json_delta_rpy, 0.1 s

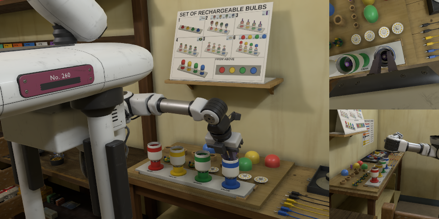R 659 -168 928, 47 0 -89, 0 -100 0, 17. Base. Camera -325 -634 1378, 78 58 -23, 58 -81 -6

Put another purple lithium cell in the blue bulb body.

{"arm": {"position": {"x": -1.1, "y": 0.1, "z": 10.0}}}
